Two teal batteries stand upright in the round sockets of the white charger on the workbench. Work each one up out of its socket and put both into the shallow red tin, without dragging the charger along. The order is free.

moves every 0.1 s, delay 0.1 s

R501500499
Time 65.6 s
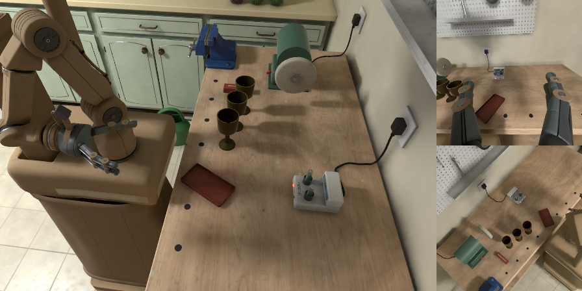C546 R447615361599507489489500401106t500437622i510562623m490562623e414568388

R504502499501499499500t500506500i500494500m500494500
R509504499503496499500t500512500i500489500m500489500
R513506499504494499500t500511500i500489500m500489500
R516507499503492498500t500509499i500490499m500490499
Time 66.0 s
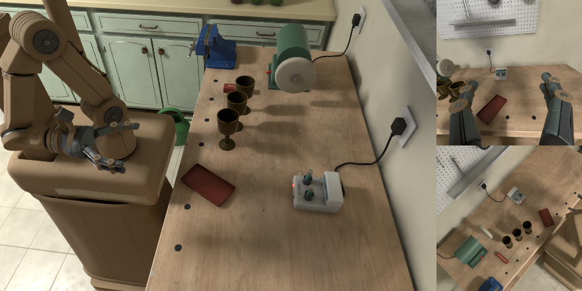C546 R449616361600506493493502400094t500445623i510554624m490554624e413568387

R518508499502491499500t500507499i500490499m500490499
R518508498501491501500t500506500i500489500m500489500
R518508499500492502500t500506500i500488500m500488500
R519508499499492503500t500506500i500488500m500488500
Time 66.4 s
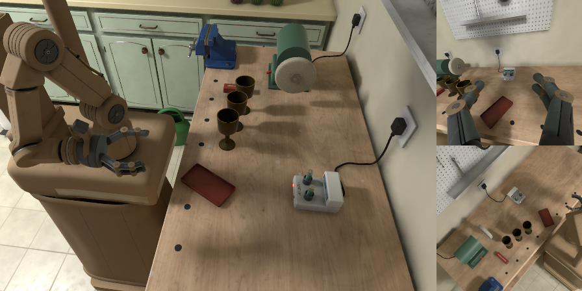C546 R456619361600505507507505400073t500454622i510541623m490541623e413570380

R519508499498492503500t500507500i500488500m500488500
R519509499498492503500t500508500i500488500m500488500
R520509499498493503500t500509500i500488500m500488500
R520509499498493503500t500509500i500495500m500495500
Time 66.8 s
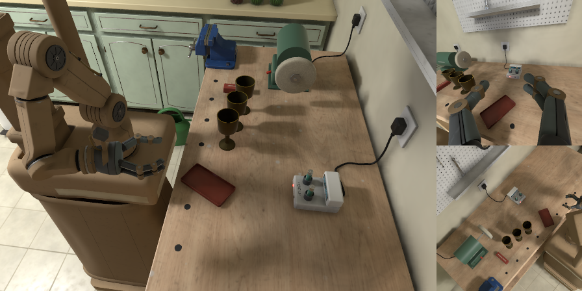C546 R465623361598510520519503402050t500462622i510527623m490527623e417571375

R521509499498493504500t500509500i500495500m500495500
R522510499497494504500t500512500
R523510499497495503500t500504499i500496499m500496499
R524510499498495503500t500515495i500487496m500487496
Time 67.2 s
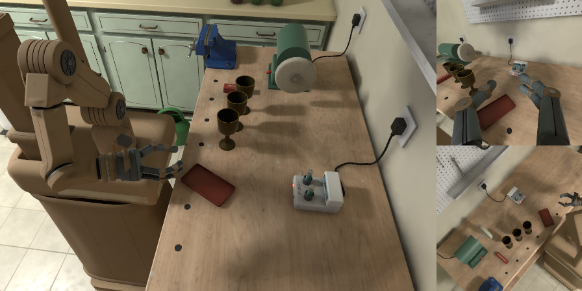C546 R474627361594515529530501404032t500474622i510521623m490521623e422573372

R525511500498496504500t500504500i500499500m500499500
R526512499497497504500t500509498i500495499m500495499
R526512499497497503500t500498502i500505502m500505502
R527512499498497503500
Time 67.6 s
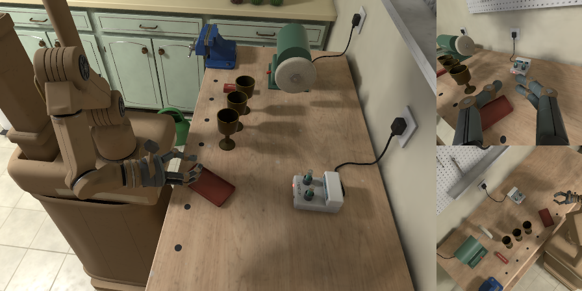C546 R485632361591521535536499407018t500483620i510515622m490515622e429574369

R529513499498498504500
R530514500497499504500
R531514500497500504500
R532514500498501504500
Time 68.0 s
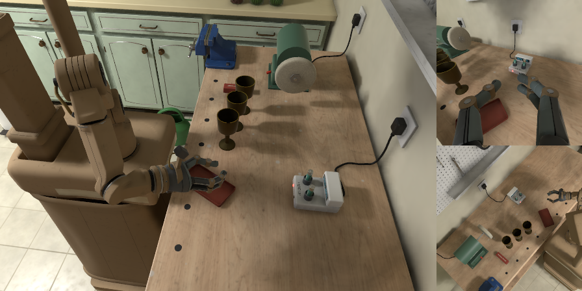C546 R497638361589527537540497408025t500480622i510519623m490519623e437577366

R533515500498502504500
R534516500498503505500
R535516500498503505500
R537517500498504504500
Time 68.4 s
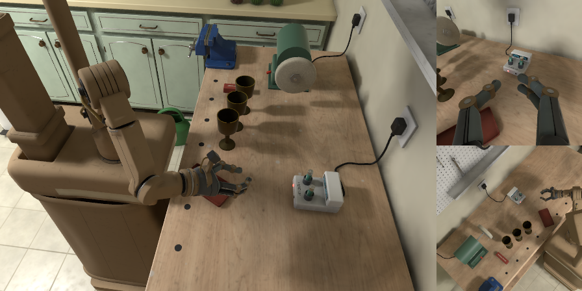C546 R512645361587534535538498408025t500480622i510519623m490519623e446581366

R538517501498505504500
R538518502499506504500
R538518502500507504500
R538518503500507504500
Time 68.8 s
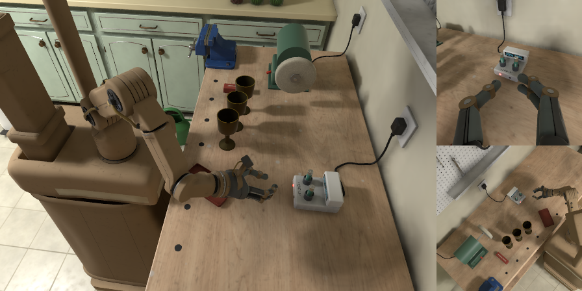C546 R529653362587540529532498405025t500480622i510519623m490519623e456586368

R534516503500507503500
R527513503500506502500
R518509502500505501500
R510505500
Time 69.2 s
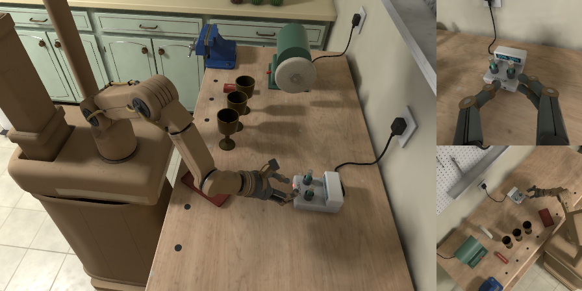C546 R543660364587544521524500403025t500480622i510519623m490519623e465593371

R505502499
R502501499500501500500
R500500499
hold
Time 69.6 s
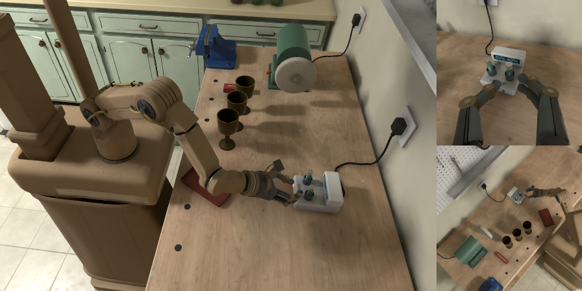C546 R545661364588544519522500402025t500480622i510519623m490519623e467594372

hold
hold
hold
hold
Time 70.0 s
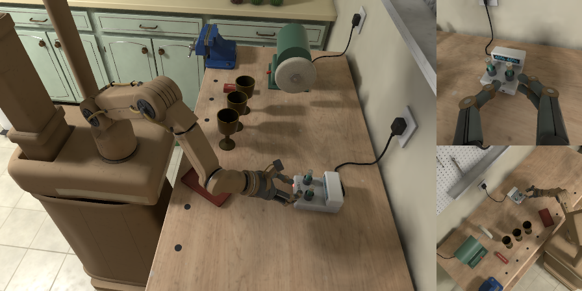C546 R545660364588544519521500402025t500480622i510519623m490519623e467594372

hold
hold
R510504501
R519508503
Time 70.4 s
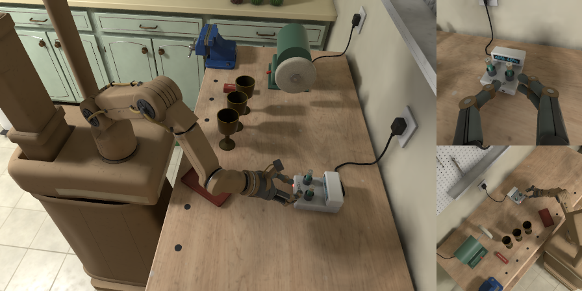C546 R545661364588544519521500402025t500480622i510519623m490519623e467594372

R521510504
R520508504
R516506503
R512505502
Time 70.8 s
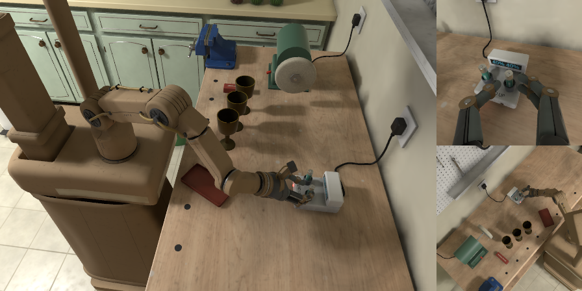C546 R554664366588544519522500402025t500480622i510519623m490519623e472601373

R508504502
R505502500
R503501499
hold
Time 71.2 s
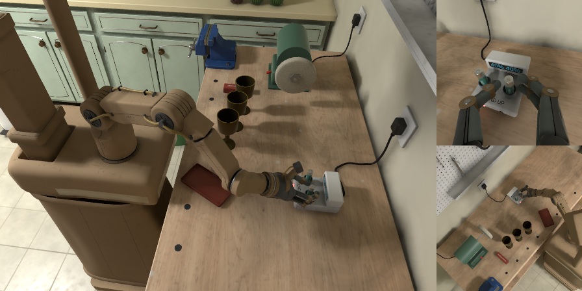C546 R557666367588544519522500402025t500480622i510519623m490519623e473604374

R500500500
hold
hold
hold
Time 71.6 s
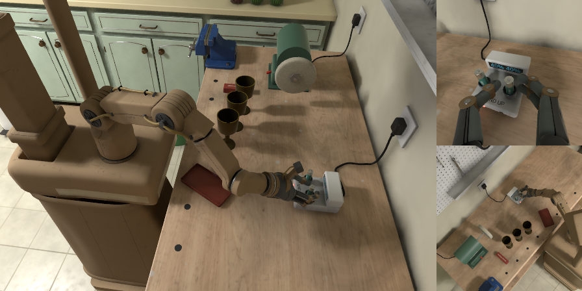C546 R557666367588544519522500402025t500480622i510519623m490519623e474604374

Rt500505500i500495500m500495500
R499499499
Rt500505500i500495500m500495500
Rt500505500i500494500m500494500
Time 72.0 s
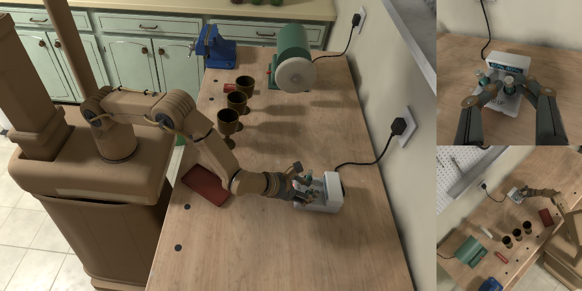C546 R557666367588544519522500402017t500484622i510516623m490516623e474604374

Rt500505500i500495500m500495500
Rt500503499i500497499m500497499
Rt500503499i500497499m500497499
Rt500505499i500496499m500496499
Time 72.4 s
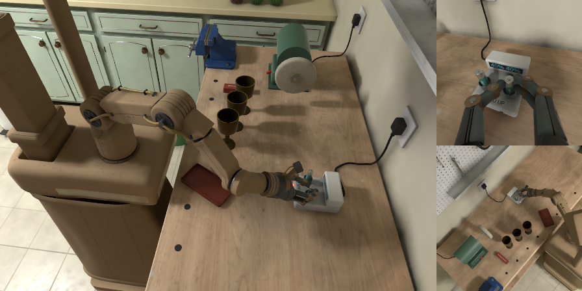C546 R557666367588544519522500402010t500487622i510512623m490512623e473604374

Rt500505499
hold
Rt500504498
hold
